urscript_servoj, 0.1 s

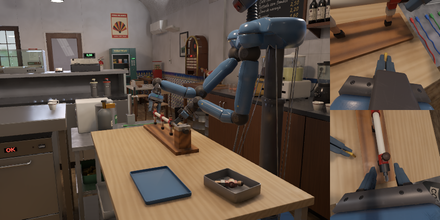R joints -2 37 73 35 -102 72, 651 -66 122, 6 57 -82, 85 41 34, 50. L joints -41 1 106 -28 -69 38, 512 -32 39, 72 -5 -69, -8 -100 0, 7. Torso joints 695. Base. Camera 389 1727 483, 10 -98 -19, -99 -10 -2
servoj([-0.0413, 0.6459, 1.2738, 0.6172, -1.7782, 1.2493]) # right
rq_move(119) # right
servoj([-0.7167, 0.0192, 1.8414, -0.4855, -1.2007, 0.6583]) # left
rq_move(235) # left
set_torso([0.695])
set_base([0.000, 0.000, 0.0000])

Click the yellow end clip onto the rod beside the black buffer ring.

servoj([-0.0398, 0.6447, 1.2785, 0.6180, -1.7819, 1.2503]) # right
rq_move(254) # left
